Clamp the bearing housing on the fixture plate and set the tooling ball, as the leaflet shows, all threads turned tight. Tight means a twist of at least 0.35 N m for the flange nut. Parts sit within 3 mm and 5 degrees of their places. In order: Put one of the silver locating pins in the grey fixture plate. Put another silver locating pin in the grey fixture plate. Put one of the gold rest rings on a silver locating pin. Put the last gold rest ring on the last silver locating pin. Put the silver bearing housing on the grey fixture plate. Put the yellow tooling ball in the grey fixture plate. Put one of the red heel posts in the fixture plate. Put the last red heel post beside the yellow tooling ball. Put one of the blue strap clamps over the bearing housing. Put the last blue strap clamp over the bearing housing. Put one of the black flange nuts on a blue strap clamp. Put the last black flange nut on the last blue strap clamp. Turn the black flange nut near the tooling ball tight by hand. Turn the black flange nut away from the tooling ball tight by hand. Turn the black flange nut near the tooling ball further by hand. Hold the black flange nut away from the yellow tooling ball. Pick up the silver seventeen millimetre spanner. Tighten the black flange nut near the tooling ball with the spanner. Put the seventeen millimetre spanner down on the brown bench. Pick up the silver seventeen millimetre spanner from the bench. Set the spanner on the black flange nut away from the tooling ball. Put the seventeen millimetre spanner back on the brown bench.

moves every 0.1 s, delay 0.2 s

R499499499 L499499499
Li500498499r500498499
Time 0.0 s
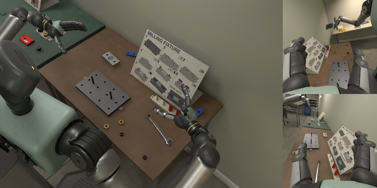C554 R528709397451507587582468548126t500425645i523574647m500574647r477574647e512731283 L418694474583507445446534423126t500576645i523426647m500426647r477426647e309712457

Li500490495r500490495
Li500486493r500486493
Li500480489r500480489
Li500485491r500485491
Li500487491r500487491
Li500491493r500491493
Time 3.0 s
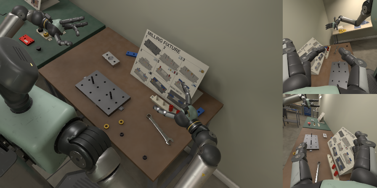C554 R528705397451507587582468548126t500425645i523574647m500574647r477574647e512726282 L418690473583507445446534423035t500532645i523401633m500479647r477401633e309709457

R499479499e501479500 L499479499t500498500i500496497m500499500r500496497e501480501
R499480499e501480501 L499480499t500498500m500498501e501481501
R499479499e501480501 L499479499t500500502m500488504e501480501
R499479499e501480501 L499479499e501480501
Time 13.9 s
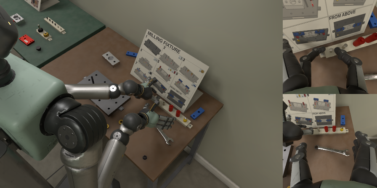C554 R518745402551564557574500433126t500425645i523574647m500574647r477574647e451723289 L519771447560572536543509410023t500521645i523398629m500480647r477397629e395719416

L499508499
hold
L498500500
hold
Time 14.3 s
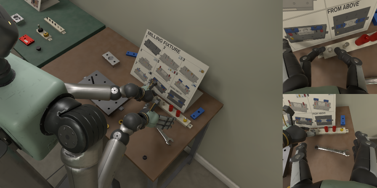C554 R518745402551564557574500433126t500425645i523574647m500574647r477574647e451723289 L520777447560572536543509410023t500521645i523398629m500480647r477397629e397718416

Lt500495500m500504500
Lt500494500m500505500
Lt500494500m500505500
Lt500494500m500505500
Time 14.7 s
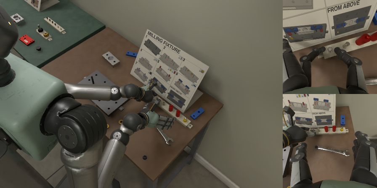C554 R518745402551564557574500433126t500425645i523574647m500574647r477574647e451723289 L520777447560572536543509410022t500521645i523398629m500481647r477397629e397718416

Lt500494500m500505500
Lt500494500m500505500
Lt500498499m500503499
Lt500496497i500503503m500508496r500503503
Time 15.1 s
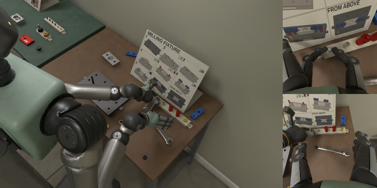C554 R518745402551564557574500433126t500425645i523574647m500574647r477574647e451723289 L520777447560572536543509410010t500514646i523398629m500486647r477397629e396718416

Li500506505r500506505
Lt500494498i500506505m500509497r500506505
Li500505504m500508498r500505504
Li500506504r500506504
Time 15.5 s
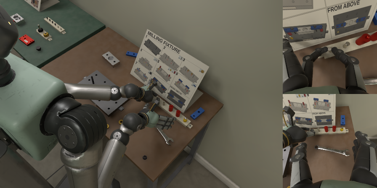C554 R518745402551564557574500433126t500425645i523574647m500574647r477574647e451723289 L520777447560572536543509410008t500513645i523400631m500488646r477400631e396718416

hold
L499496500500500499500i500505504m500508497r500505504
L499490500i500506504r500506504
L496483499500502498500i500504503r500504503
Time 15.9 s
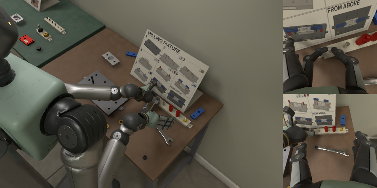C554 R518745402551564557574500433126t500425645i523574647m500574647r477574647e451723289 L520777447560572536543509410008t500513645i523408637m500488647r477408637e396718416

L493476498499503496500i500500499r500500499
L483475497499503496500i500500499r500500499
L469476494499504495500e460515505
L457481491499505495500i500503502r500503502e449517503
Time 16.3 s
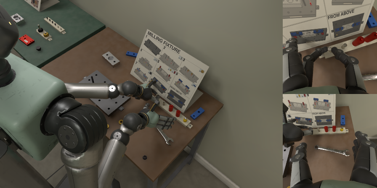C554 R519745402551564557574500433126t500425645i523574647m500574647r477574647e451723289 L519770447563570534541507409008t500513645i523411640m500488647r477411640e392720417

L449483490500505495500e443515500
L447486488500504496500e443511498
L449489488e448506497
L456492490501501499500
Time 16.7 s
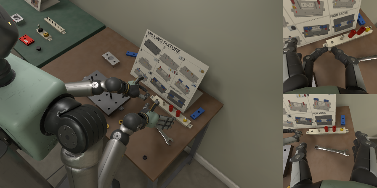C554 R518745402551564557574500433126t500425645i523574647m500574647r477574647e451723289 L502761443569566529536503407008t500513645i523413640m500488647r477413640e371727418

L464495491
L472498492501500500500
L479498495501500500500
L486498497
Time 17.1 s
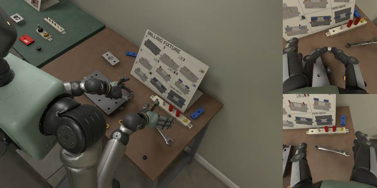C554 R518745402551564557574500433126t500425645i523574647m500574647r477574647e451723289 L481758438572564528534503406008t500513645i523414641m500488647r477414641e348728417

hold
hold
L500500499
hold
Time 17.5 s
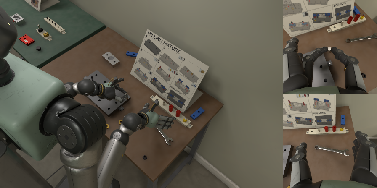C554 R518745402551564557574500433126t500425645i523574647m500574647r477574647e451723289 L476757437572564528534504406008t500513645i523414641m500488647r477414641e345728416

B501503498
B502511490
B504522480
L496499502500500500500 B507534469
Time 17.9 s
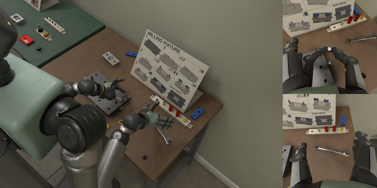C554 R518745402551564557574500433126t500425645i523574647m500574647r477574647e451723289 L477757437571564528533504406008t500513645i523414641m500488647r477414641e345728417

L495499503 B510544461
B512552454
B513558449
B514561445
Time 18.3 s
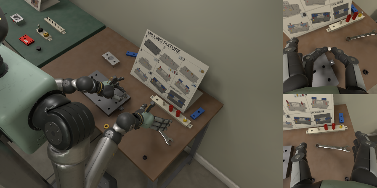C554 R513745401556564552568500427126t500425645i523574647m500574647r477574647e436723295 L474757439573564522525504403008t500513645i523414641m500488647r477414641e341728431

B515562443
B515560446
B513557449
B512551454
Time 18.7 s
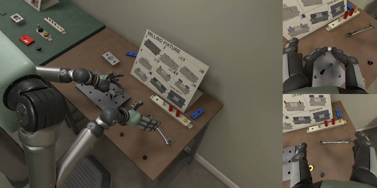C554 R502745401564564542555500416126t500425645i523574647m500574647r477574647e408723308 L470757445576564509509504400008t500513645i523414641m500488647r477414641e338728459

B510543461
B507534469
B504523479
B502511490
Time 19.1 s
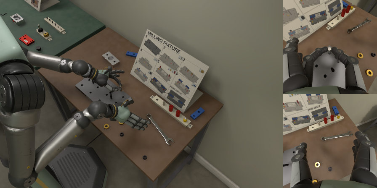C554 R492745403569564532543500409126t500425645i523574647m500574647r477574647e387723324 L468757452577564498495504400008t500513645i523414641m500488647r477414641e339728483

hold
hold
hold
hold
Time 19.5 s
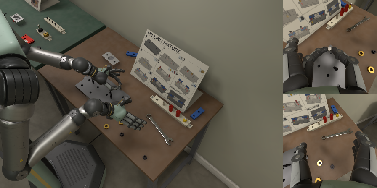C554 R490745404571564530539500408126t500425645i523574647m500574647r477574647e382723328 L467757453577564495491504401008t500513645i523414641m500488647r477414641e340728489

hold
hold
hold
hold
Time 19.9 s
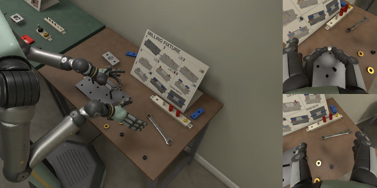C554 R490745403571564530539500408126t500425645i523574647m500574647r477574647e382723328 L467757452576564495491504401008t500513645i523414641m500488647r477414641e339728489

L495500503
L490501508501499500500
L484503514502499500500
L478505516503499500500
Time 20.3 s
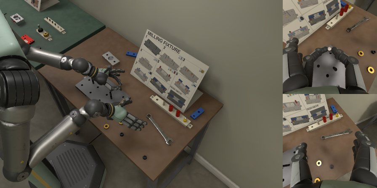C554 R490745403571564530539500408126t500425645i523574647m500574647r477574647e382723329 L467757453576564495491504401008t500513645i523414641m500488647r477414641e339728490

L471508510503499501500
L466511502502500502500e475493510
L468513495501500503500e479494507
L475514491500501504500
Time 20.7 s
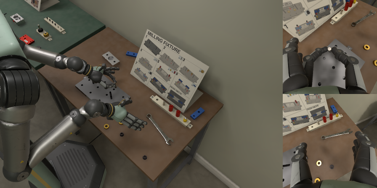C554 R490745403571564530539500408126t500425645i523574647m500574647r477574647e382723329 L458760459576565499492508401008t500513645i523414641m500488647r477414641e330726493

L485514492501500505500
L494513496501499505500
L498507498
hold
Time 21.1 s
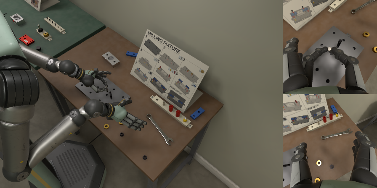C554 R490745403571564530539500408126t500425645i523574647m500574647r477574647e382723329 L447766456572569500491508401008t500513645i523414641m500488647r477414641e323724494

hold
hold
hold
hold
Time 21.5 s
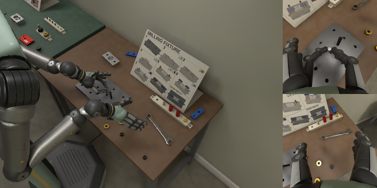C554 R490745403571564530539500408126t500425645i523574647m500574647r477574647e382723329 L447768456570571500492508401008t500513645i523414641m500488647r477414641e324725494

hold
hold
hold
L499500499
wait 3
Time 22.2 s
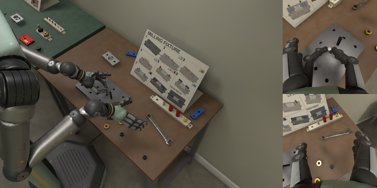C554 R490745403571564530539500408126t500425645i523574647m500574647r477574647e382723329 L447769456570571500492508401008t500513645i523414641m500488647r477414641e324725493

L499502499501500501500
L499505498502500501500
L499506498503500500500
L499505498
L498503498
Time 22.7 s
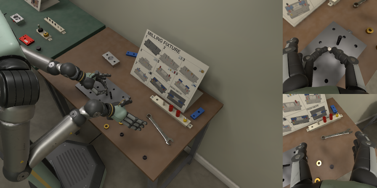C554 R490745403571564530539500408126t500425645i523574647m500574647r477574647e382723329 L446770455569572501491510401008t500513645i523414641m500488647r477414641e324725493

Lt500495498m500509496
L499502500
L499503500
L499502500
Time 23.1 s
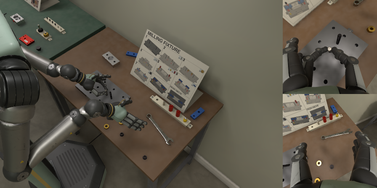C554 R490745403571564530539500408126t500425645i523574647m500574647r477574647e382723329 L446772455570572502492511401008t500513645i523414641m500488647r477414641e325726492

L499502499
L499502499
L499502499
L499501500
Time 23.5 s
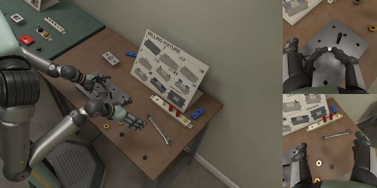C554 R490745403571564530539500408126t500425645i523574647m500574647r477574647e382723329 L446773455570572502492511401008t500513645i523414641m500488647r477414641e325726492

hold
hold
hold
L499500500
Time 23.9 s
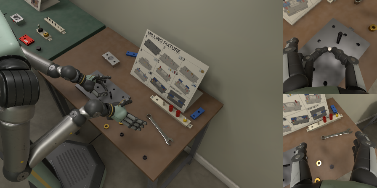C554 R490745403571564530539500408126t500425645i523574647m500574647r477574647e382723329 L446774455570572502492511401008t500513645i523414641m500488647r477414641e325726492

L499501500
L499504500
L499506500t500496499m500506498
L499505500t500499499m500502499
L499503500t500501500m500499500
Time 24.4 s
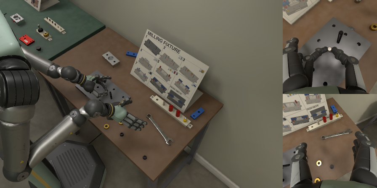C554 R490745403571564530539500408126t500425645i523574647m500574647r477574647e382723329 L446776455570572502492511401008t500513645i523414641m500488647r477414641e325726492

hold
Lt500501500m500499500
Lt500501500
Lt500504500m500497500
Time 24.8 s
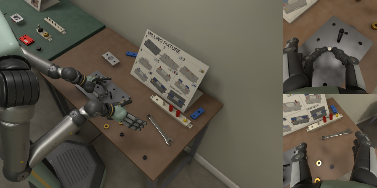C554 R490745403571564530539500408126t500425645i523574647m500574647r477574647e382723329 L446777455570572502492511401011t500515646i523414641m500486647r477414641e325726491

Lt500508500i500495497m500494500r500495497
Li500489493r500489493
Li500487491r500487491
Lt500502499i500490492r500490492
Li500494495r500494495
